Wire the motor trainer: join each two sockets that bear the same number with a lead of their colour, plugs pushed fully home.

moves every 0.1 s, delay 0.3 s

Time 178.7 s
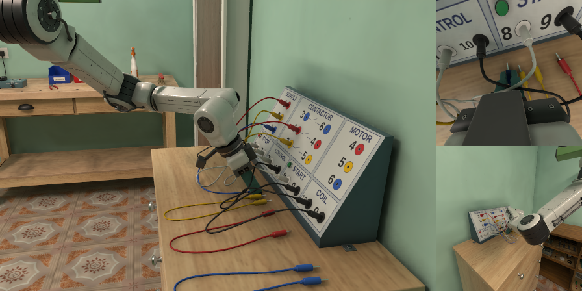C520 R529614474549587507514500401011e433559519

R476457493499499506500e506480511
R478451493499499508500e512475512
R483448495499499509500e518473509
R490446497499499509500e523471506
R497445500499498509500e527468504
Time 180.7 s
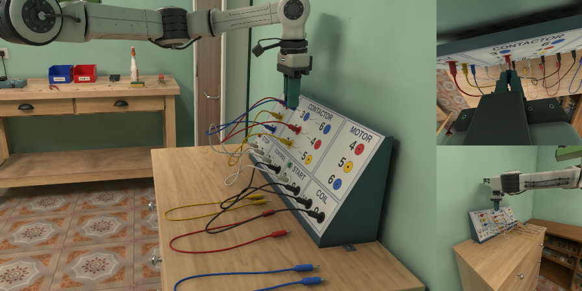C520 R551562489504600500522499402011e471514514

R501501501
hold
hold
hold
R503501501500500501500
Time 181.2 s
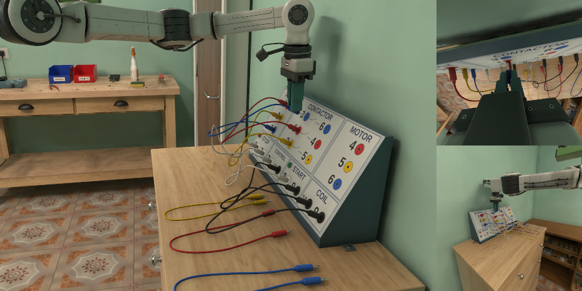C520 R552563489504600501522500402011e472514513

R506502502499500502500
R509504502
R511506502
R514507503501500500500
R515508503
R512506502
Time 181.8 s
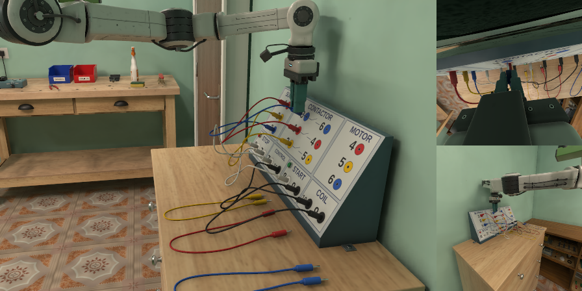C520 R555565490502600500522499402011e475515509

R508504502
hold
hold
R503502501
R500500500500499497513
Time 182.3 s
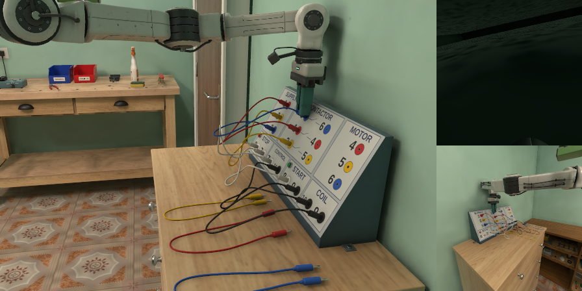C520 R558566490499600500521500402011e478514506

hold
hold
hold
R501500500501500499500
hold
hold
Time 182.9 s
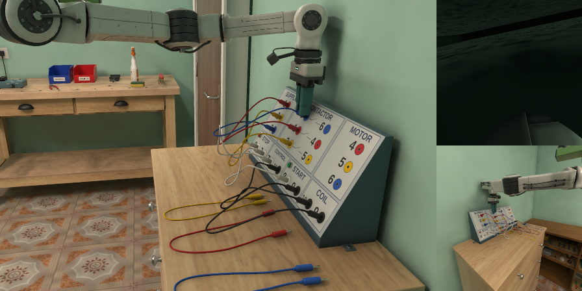C520 R558566490501600500522500402011e477515507

R499499500
hold
hold
hold
R500488500
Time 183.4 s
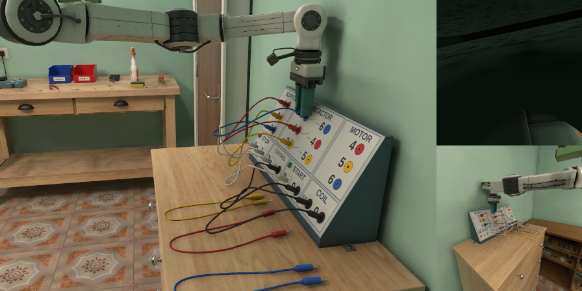C520 R558566491502600501522500402024e477515507

R498476498e500484502
R491470492500499497500
R481473486501499495496
R472490479502498493500
R466510473502497491500
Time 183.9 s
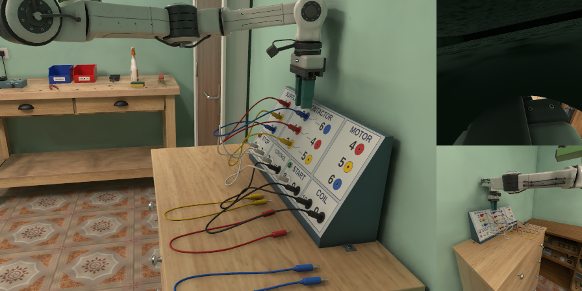C520 R558560490502600501522500402024e477512508

R464522471502497490500
R464524471502497489500e476520518
R464525471502497488500
R464525472503497488500
R464525472503497489500
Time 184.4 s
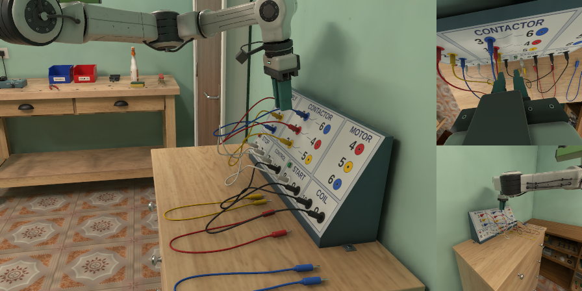C520 R542561477519598506527500404020e465516519

R465524472503497489500
R465524472503497490500e496517498
R467526473503498491500
R478529479502498494500
R491530486501499496500
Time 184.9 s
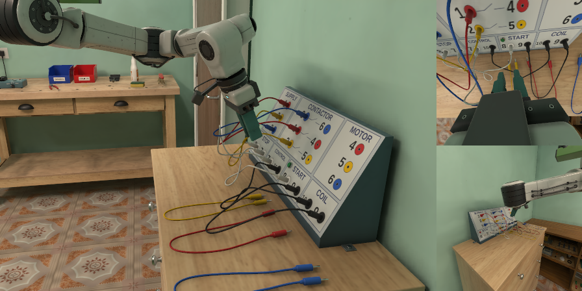C520 R521576460541590514533500406020e456528523

R502523494501500498500
R506513499
R506507502
R504504501
hold
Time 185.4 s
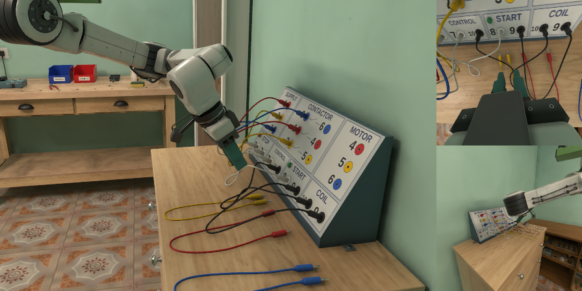C520 R517588453547586517534500406020e456537520

hold
hold
R498510508500500500493e493500505
R497522515e485505508
R502534518e483511506
R509541516e487514501
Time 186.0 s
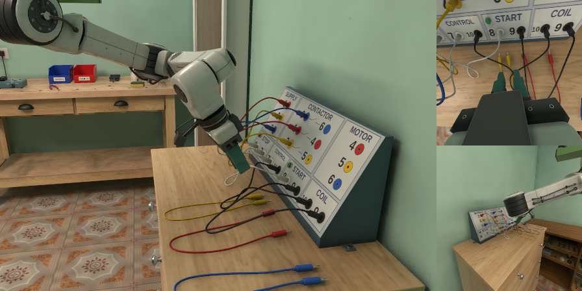C520 R518590454547587517534500406020e455538520

R512537512
R513527506500499500507
R517514493
R520506484
R516506488
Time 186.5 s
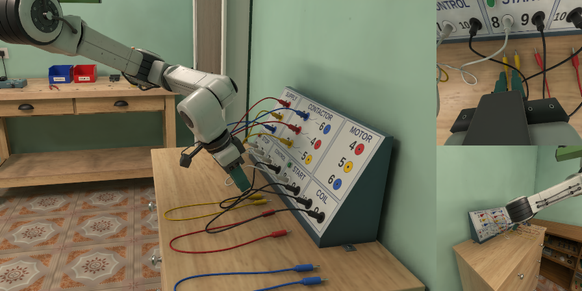C520 R521607462547587517534500406013e450543521

R510509497
R505508501
R502505500
R501502499
hold
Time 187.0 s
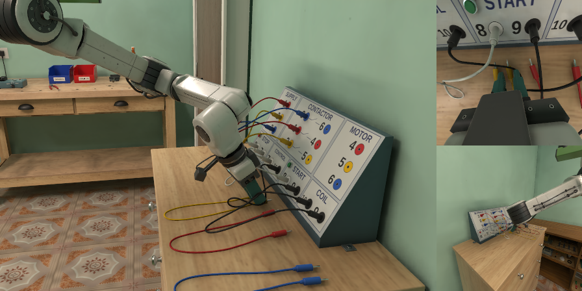C520 R529614459547587518536500407020e455547515

hold
R500499500500501500480
hold
hold
hold
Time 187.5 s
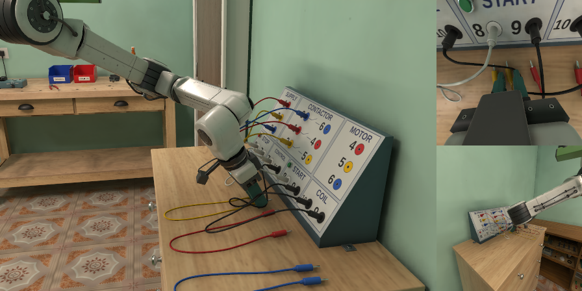C520 R530614458547587518535500406020e455548515

hold
hold
hold
hold
hold
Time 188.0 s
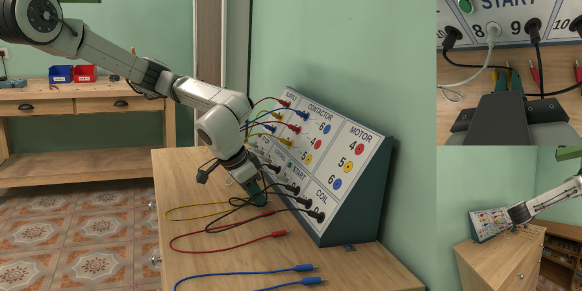C520 R530614458547586517535500406012e455547515

hold
R495495499e501495502
R488489499
R477488502
R468488504
R469475502e488489514
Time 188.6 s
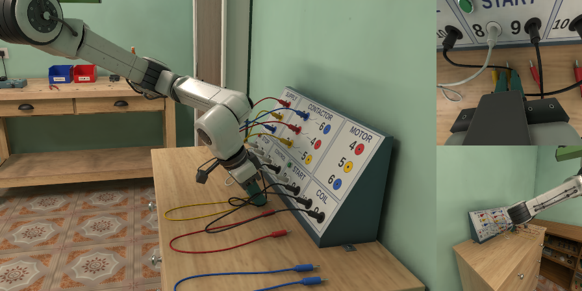C520 R528613458547586517535500406011e455546516

R477459499500500502500e499480511
R489450497498501506500e507474508
R499447497497502510500e513471505
R511448498496503514500e520469499
R522452499496504515500e524470494
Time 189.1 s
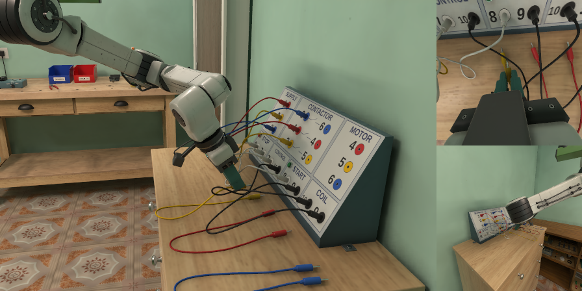C520 R515599458546587517534500406011e451539523

R533461499495505516500e528473488
R542471498495505516500
R548482499496504514500
R549494499497503512500
R539512500498503509500
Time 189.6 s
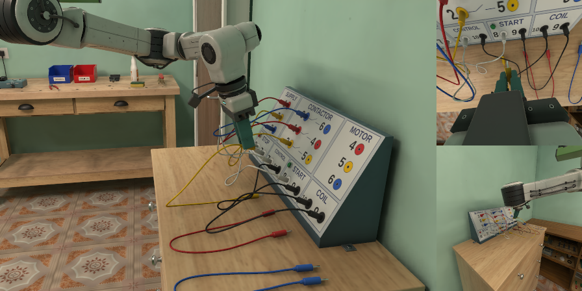C520 R525574458522597507527500404011e464524518

R527526501499502506500
R518525502e509507487
R511517502500500500500
R507509502
R505505502
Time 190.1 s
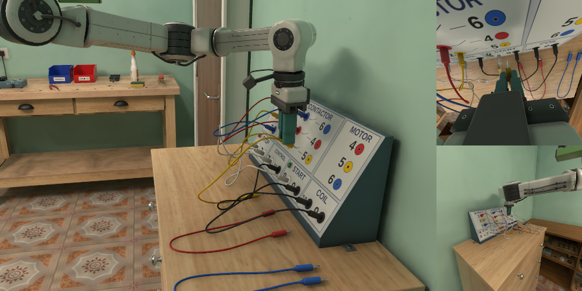C520 R544576458503600501522500402011e476524506

R503502501
R501500500
hold
R500500500
R500500500
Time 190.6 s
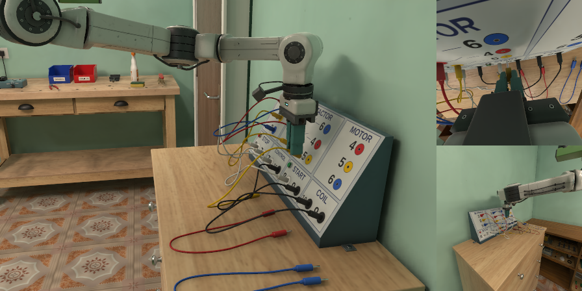C520 R549582459503600501522500402011e478525504

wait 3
R502501500
R505502500
R509504501
R511505502500500499500
R514507503
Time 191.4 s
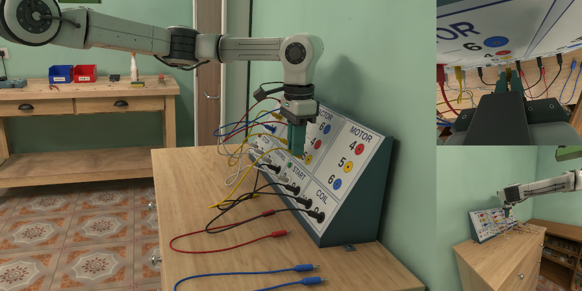C520 R550582459503600501522500402011e478525503

R516508502
R512506502
R508505501
R508505501
hold
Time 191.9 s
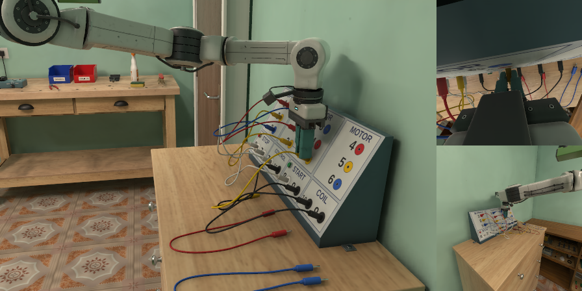C520 R554584460501600501522500402011e481525499

R507504501
R504503500
R500501499500500497513
hold
R500500499
hold
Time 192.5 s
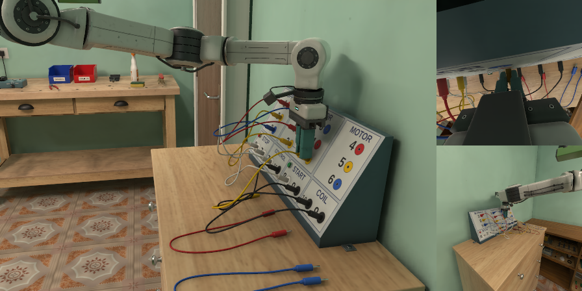C520 R554585460502600501522500402011e481526500

hold
hold
hold
hold
hold
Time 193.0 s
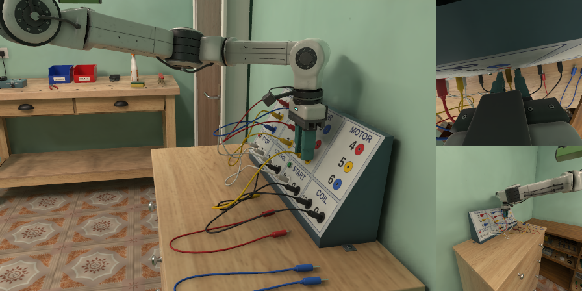C520 R554585460503600501522500402024e480526500

hold
R499489500
R498478499e500486504
R492468495501499498500
R483466490501497496496
R473477483502495493500
R465491478502493491500
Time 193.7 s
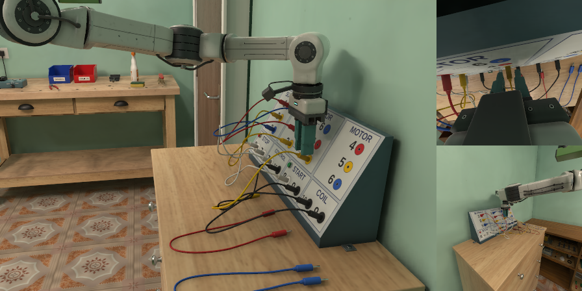C520 R554580460504600500522500402024e480523501

R461499474503493490500e489503513
R460501475503492490500e493501508
R460502475504492489500e497501503
R460501475504492489500e502502497
R460501475505492490500e509499489
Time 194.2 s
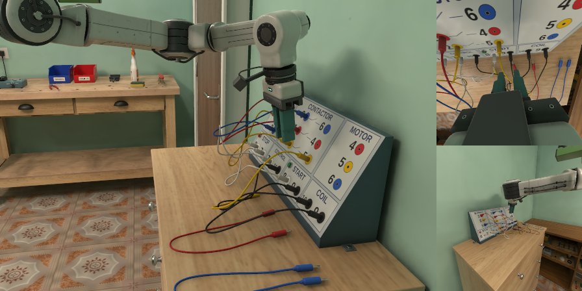C520 R539570450518598506531500405020e475521508

R461501475505492490500e516483485
R461501475505492491500e523467478
R461502477504493492500e525463468
R471509482503495494500e522472470
R484516489502496497500e516484475
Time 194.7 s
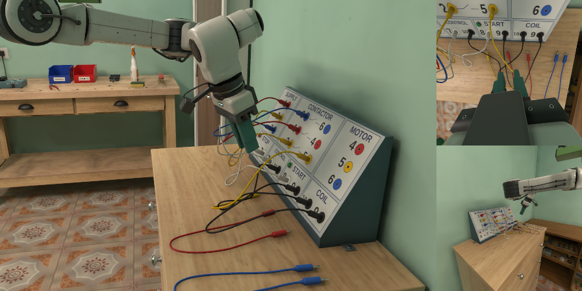C520 R518571436536592518545500411020e478518506

R496515496e508496489
R504509501
R505506503
R504504502
hold
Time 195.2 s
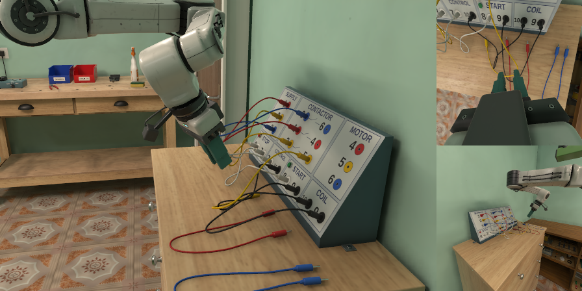C520 R506577428542587526553500415020e487507493

hold
hold
R509507499500500500493
R520515498500501499500
R530522497e502511495
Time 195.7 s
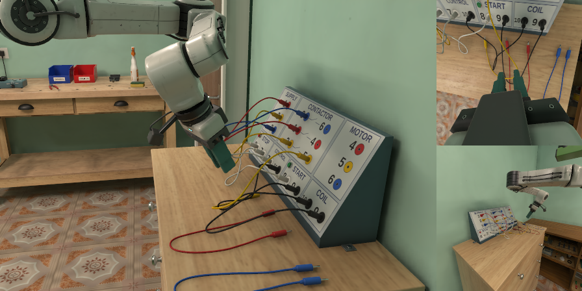C520 R508578429542587526553500415020e487508494

R536526497e503512494
R536532499500501500500e502516495
R532536504e500519497
R527538508e498521499
R522540510e497521500
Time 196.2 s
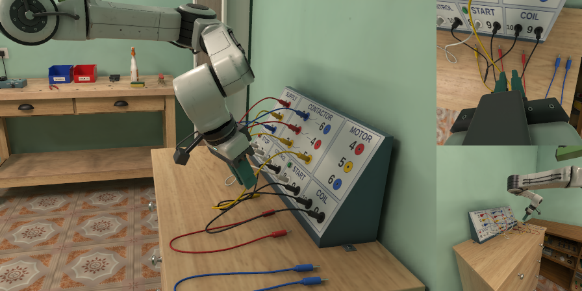C520 R522589428543587526552500415013e488512491

R517534510e497517500
R511524509499501499507e497512501
R503512514
R495504520500500500500
R492501524
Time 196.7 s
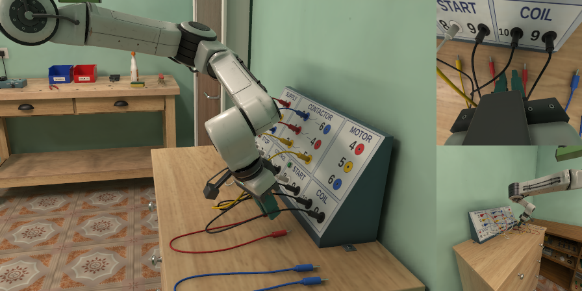C520 R534609433543587526551500414013e487523490

R492502523
R497505516e493499512
R503509508e498501503
R504508503
R502505501
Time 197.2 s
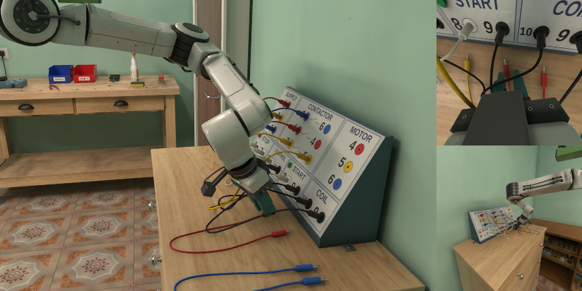C520 R532612444543586525551500414020e482524499

hold
R501500500
R500499500500500500480
R500499500
hold
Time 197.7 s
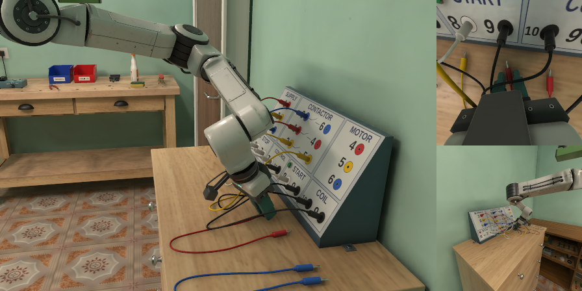C520 R533615445543586526551500414020e482525498

hold
hold
hold
hold
hold
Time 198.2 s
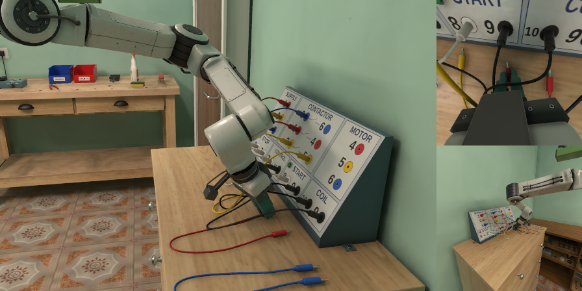C520 R533614445543586526551500414012e482525498

hold
R499499499
R497494497
R495490492
R495490480
